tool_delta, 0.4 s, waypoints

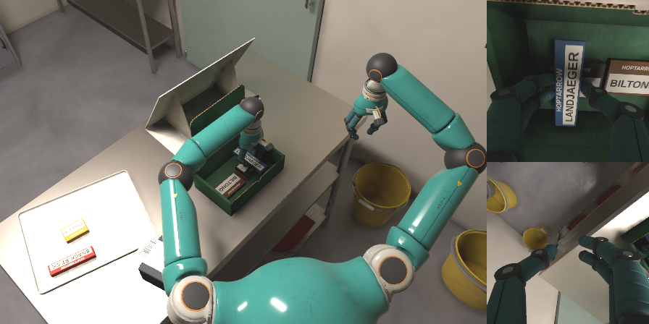R 343 902 808, 3 100 1, -99 3 -15, 28, tips 0 -23 146, 12 22 147, -12 22 147. L 26 1103 867, 1 100 1, -68 1 -73, 35, tips 0 26 145, 12 -26 147, -12 -26 146. Base. Camera 1158, 0 79 61, 100 0 0

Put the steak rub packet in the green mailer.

R500500500500500500501t500500500i500500500m500500500 L500500500500500500507t500503500i500497500m500497500 B500500500
